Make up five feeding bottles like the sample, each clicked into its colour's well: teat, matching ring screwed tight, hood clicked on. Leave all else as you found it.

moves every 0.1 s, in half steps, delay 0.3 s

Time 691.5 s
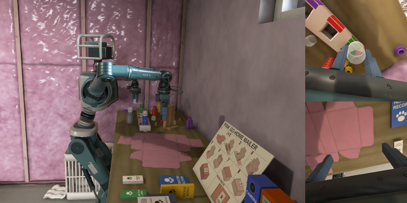C512 R515585566501600500508500400110e444526542 L464613787506600504433501574036e386559794

L503526503
hold
hold
hold
L500502497
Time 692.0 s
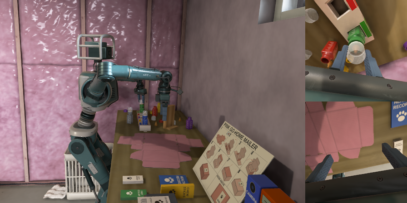C512 R515585566501600500508500400110e444526542 L475617792511599513423501563036e394560796

L501504499500502500500
L501506501
L501506501
L503504503
L505502507499500501500
L505502507489500509500
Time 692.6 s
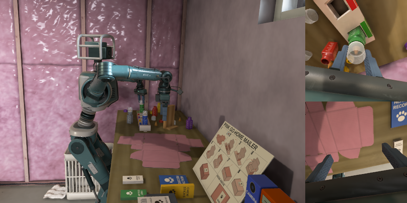C512 R515586566501600500508500400110e444526542 L475618792511599513423501564036e394560796

L503504506480500517500
L501510501482500514500
L499516499490500508500
L496518499
L496522499500500503500
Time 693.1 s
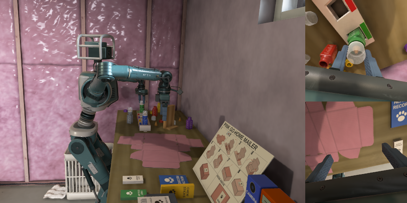C512 R515586566501600500508500400110e444526542 L476619793504600504423500564036e399561796

hold
L496524499
hold
hold
L497512500499500501500
L499504499500500500518
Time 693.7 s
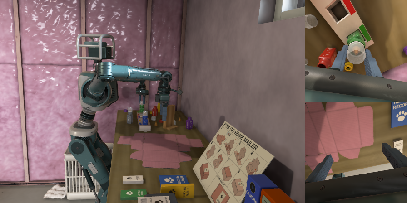C512 R515586566501600500508500400110e444526542 L476619792501600500423500564036e400561797

L499502499
hold
hold
hold
hold
L500500500
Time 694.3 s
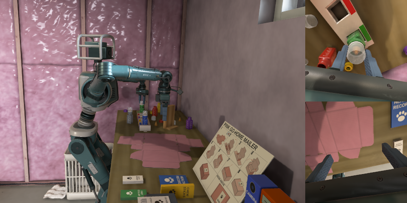C512 R515586566501600500507500400110e444526542 L476619792501600500423500564036e400561797

hold
hold
hold
L500472500
L503444500
L517430502500498500503
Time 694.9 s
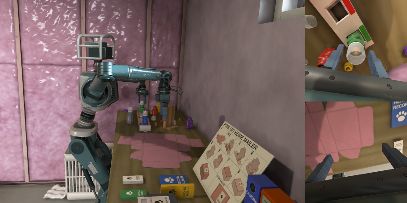C512 R515585566501600500508500400110e444526542 L476620792501600500423500564054e400561797

L538434505499496501500
L571480508499492501500
L597534512500488500500
L604558513500488500500
L597560512500488500500e593516484
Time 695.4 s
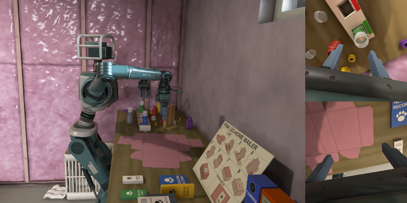C512 R515585566501600500508500400110e444526542 L482605793501600500421501562057e405561797

L567554509501492499500e564512485
L537544507503496500500e533508490
L513530504503498500500
hold
hold
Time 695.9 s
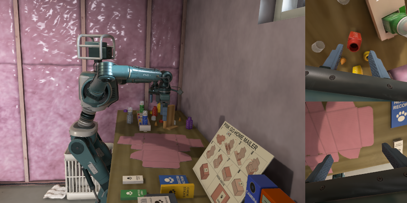C512 R515586566501600500508500400110e444526542 L505619796500600499416500554057e429565794

hold
L501516501500498500500
L503532503500496500500
L500542503
L500544503
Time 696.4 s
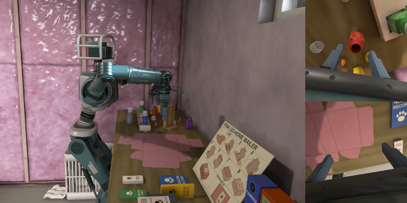C512 R515585566501600500508500400110e444526542 L506622796500600500415500553057e430566793

L500546500
L501544499
L500534500
L500522500
L500510500
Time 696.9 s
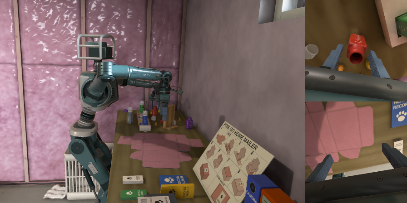C512 R515585566501600500508500400110e444526542 L506634796500600500415500552057e431569793

hold
L500500500
L500500500500498500473
hold
hold
hold
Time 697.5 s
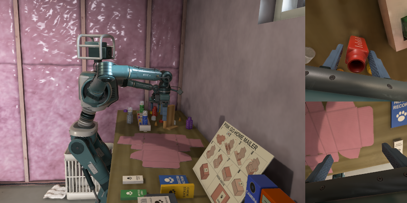C512 R515585566501600500508500400110e444526542 L506638796500600500415500552057e432570793

hold
hold
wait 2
L497476497
L491450492500496500500
L475434474499482499500
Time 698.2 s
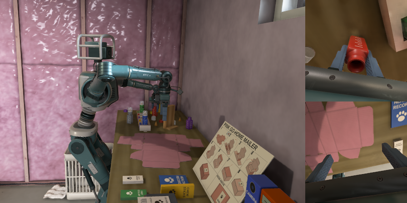C512 R515585566501600500508500400110e444526542 L506638796500600500414500551039e432570793

L454432456499468499500
L436452440500458500500
L424480426499450501500
L421498423499446501500
L424508429499448501500
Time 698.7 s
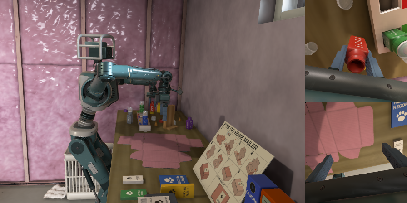C512 R515585566501600500508500400110e444526542 L499623789501600500407501536039e425566795

L439512442497460500500
L458510460497472500500
L479506478499486501500
L495502493499496501500
L500500500
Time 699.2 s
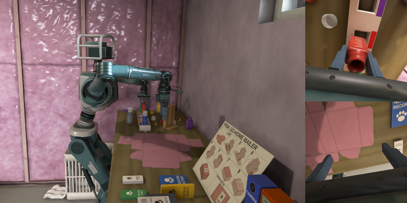C512 R515585566501600500508500400110e444526542 L479624771501600500400501493039e409563797

hold
L500502500
L501510501
L501518501
L500520500
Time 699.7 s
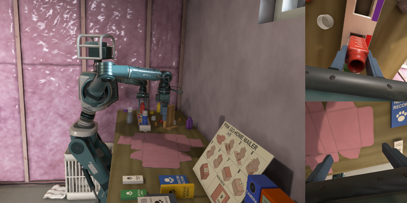C512 R515585566501600500508500400110e444526542 L478624770500600499401500489039e407563797

L500520500
L500526500
L500532500501500501500
L500532500
L500528500
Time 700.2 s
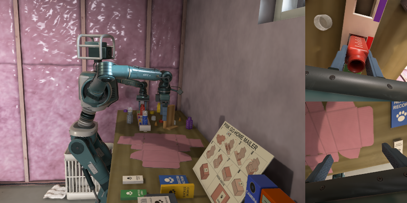C512 R515585566501600500508500400110e444526542 L478629770500600499401500489039e408563797

L499524501
L497520503
L496528502
L494536503500500503500
hold
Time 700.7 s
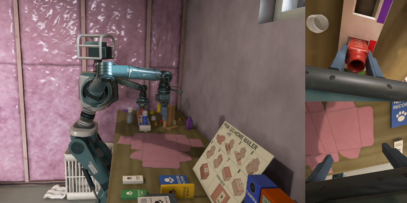C512 R515585566501600500508500400110e444526542 L478635770500600500401500489039e409564797

L494536503
hold
hold
L497518503500500500500
L499504501500500500518
L500502500
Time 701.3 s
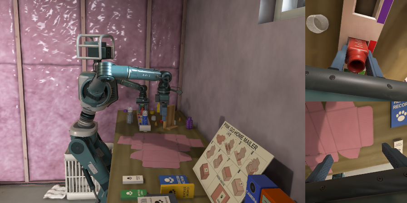C512 R515586565501600500508500400110e444526542 L478636770500600500401500489039e410564797

hold
hold
L500498500
hold
hold
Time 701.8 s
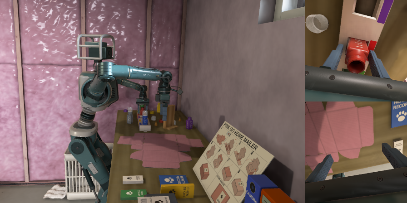C512 R515585566501600500508500400110e444526542 L478636770500600500401500489057e409565797

hold
L500474500
L500446500500500500480
L500418500500498500500
L504406504497492500500
L527438524496464499500
L549480544493434499500
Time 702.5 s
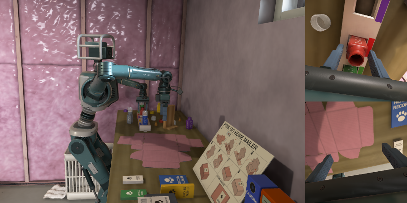C512 R515585566501600500508500400110e444526542 L478630770501600500401501489052e408564797

L559510554491420498500
L561524555491418495500
L561528555493418493500e531506498
L561530558495418493500e531506498
L562530559497416492500e535504497
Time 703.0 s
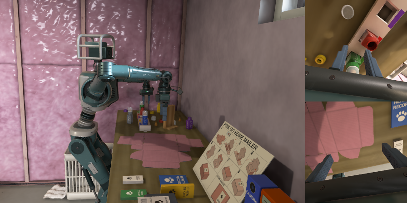C512 R515586566501600500508500400110e444526542 L487617778503600495414500449037e412564797

L562528559498416490500e538508494
L562526559501418490500e538514491
L560530559501418490500e545518489
L560530559502418491500e549516485
L560528562504418490500e554514482
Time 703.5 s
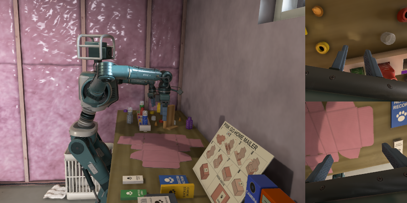C512 R515585566501600500508500400110e444526542 L504625794513599496477499403037e422566796

L558528561505420491500
L554526557507426493500
L542520543505440494500
L528514531506458497500
L514508518504478498500
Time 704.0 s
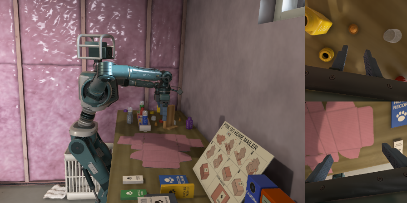C512 R515586566501600500508500400110e444526542 L521633810519598510552499415037e437570791

hold
hold
hold
L503516500
L504532501
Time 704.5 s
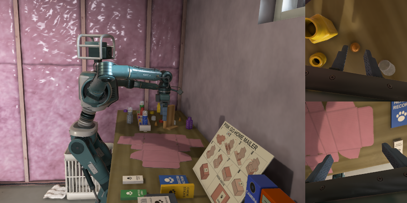C512 R515585566501600500508500400110e444526542 L527636817516597519578500437037e447572785

L503538503
L500536503
L500528500501500499500
L501520499
hold
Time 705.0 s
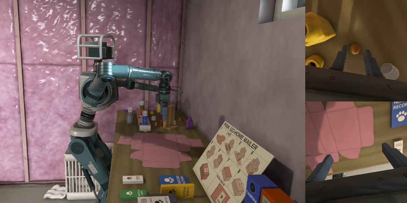C512 R515586566501600500508500400110e444526542 L528641817516597520577500437037e448575784

L500502500
L500500500500500500477
hold
hold
hold
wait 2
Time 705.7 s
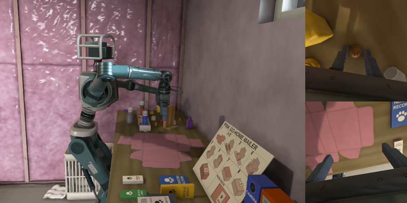C512 R515585566501600500508500400110e444526542 L528646817517597520577500437037e449577783

hold
hold
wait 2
L497472497500498500500
L490448491500496500500
L467448471500490500500
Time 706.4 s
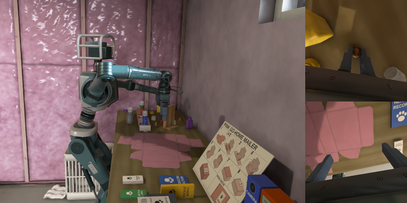C512 R515585566501600500508500400110e444526542 L528646817517597520577500437017e449577783

L446456449500484500500
L432460436499480501500
L421458426499476501500
L418456421500474500500
L415458418499474501500
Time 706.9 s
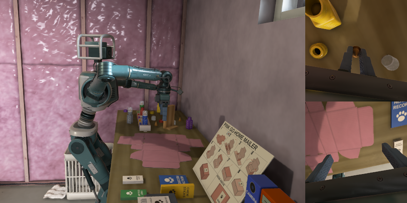C512 R515586566501600500508500400110e444526542 L521635811516596522582500443017e439571790

L415458418499474501500
L415456418499474501500
L415458418499474501500
L417460419499474501500
L433474434499478501500
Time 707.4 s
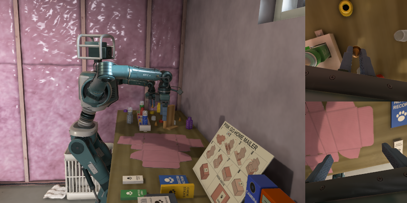C512 R515586566501600500507500400110e444526542 L498623790510596525593499463017e420566796

L458498457499486501500
L479512478
L491510492499498501500
hold
L500500500499500501500
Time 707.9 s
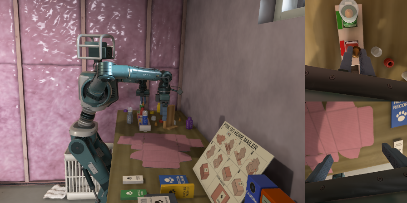C512 R515586566501600500508500400110e444526542 L479615771505596526599499483017e412563797

hold
hold
L501512499
L501522499500502500500
L501520501
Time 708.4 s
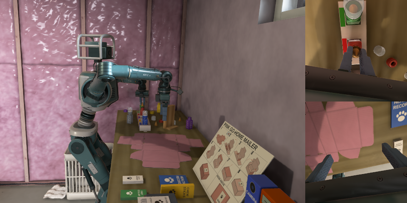C512 R515585566501600500508500400110e444526542 L478617770504597525599500484017e412563797

L501512501
L500510500
L500510500
hold
hold
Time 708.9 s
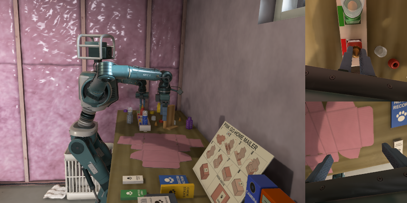C512 R515585566501600500508500400110e444526542 L478620770504597525599500483017e412564797

L500502500500500500520
hold
hold
hold
hold
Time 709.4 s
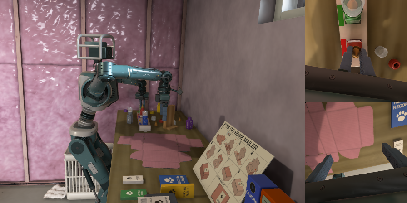C512 R515586566501600500508500400110e444526542 L478622770504597525599500483022e412564797

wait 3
L500476500
L503452500500500500521
L519444491496496502500
L543450479492492500500
L572486468487488502500
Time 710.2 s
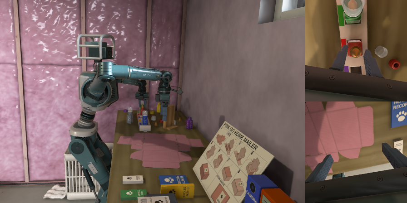C512 R515585566501600500508500400110e444526542 L478620770504597525599500483037e412564797

L590524460485482502500
L597542458483480501500
L598544457482482500500
L598546457482482500500
L593550460483482498500e574520459
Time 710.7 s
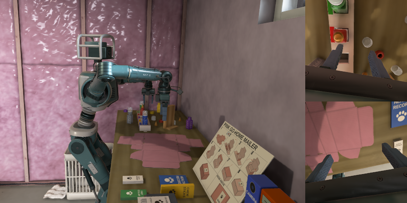C512 R515585566501600500507500400110e444526542 L493613764501599517600500493058e429566794

L569568471489488498500
L542582484493492496500
L517576493
L503556500
L499530501
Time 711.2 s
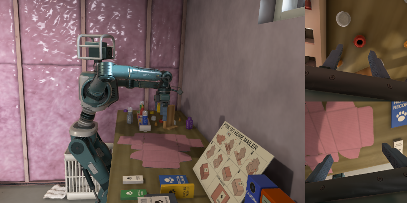C512 R515586566501600500507500400110e444526542 L517627753499600501600501509058e449573784

hold
hold
hold
L501516501
L501530501
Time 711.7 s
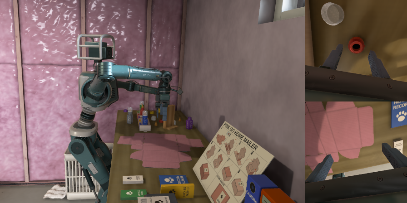C512 R515585566501600500508500400110e444526542 L519639752500600499599500510058e450578782

L501530501
L500524500
L499520499
L500518500
hold
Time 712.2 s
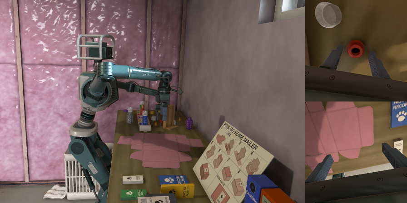C512 R515586566501600500508500400110e444526542 L520645752500600499599500510058e451580781

hold
L500500500500500500473
hold
hold
hold
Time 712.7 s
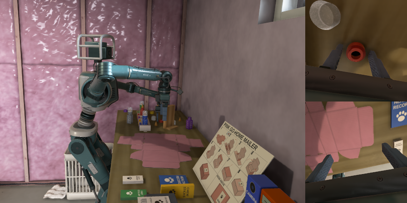C512 R515585566501600500508500400110e444526542 L519648752500600499599500510058e451581781

hold
hold
hold
L500500500500500500490
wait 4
L497472500
L493440502500498500500
L483410507500490500500
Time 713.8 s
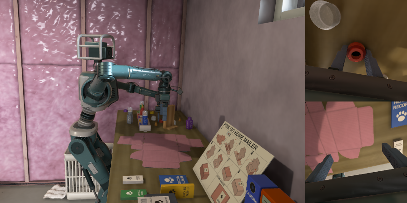C512 R515585566501600500508500400110e444526542 L519648752500600499599500510038e451581781

L467396513500484500500
L445400523500476500500
L425412532499466501500
L409432539499456501500
L397450542499452501500
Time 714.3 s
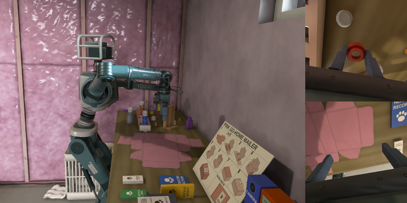C512 R515586566501600500508500400110e444526542 L514627754501600500598499519038e446575785

L393462544499450501500
L397472542499452501500
L420492532499464501500
L446508521499476501500
L474510511500488503500
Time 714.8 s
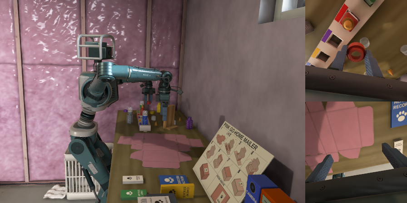C512 R515585566501600500508500400110e444526542 L488611766501600500581499559038e422566796

hold
hold
hold
L500510500500492500500
L500522500500486500500
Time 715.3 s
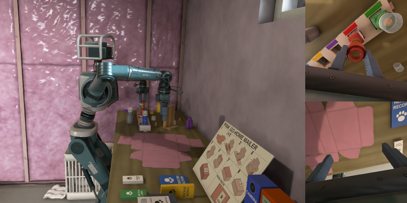C512 R515586566501600500507500400110e444526542 L478612770500600499571500570038e407562797

L500534500500484500500
L501542501500484500500
L500536500500484500500
L501522499500484500500
L500514500
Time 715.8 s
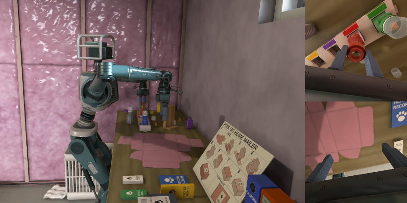C512 R515585566501600500508500400110e444526542 L478617770500600499564500577038e407562797

L500512500
L500510500
L500506500
hold
hold
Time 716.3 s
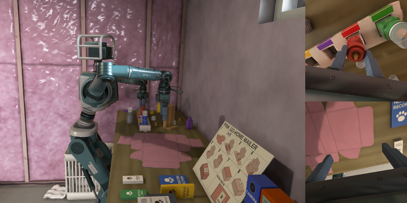C512 R515585566501600500508500400110e444526542 L478623770500600499557500582038e408563797

L500504500500546500500
L500506500500594500500
L500506500500610500500
L500506500500612500500
L499506501500614500500
L499506501500614500500
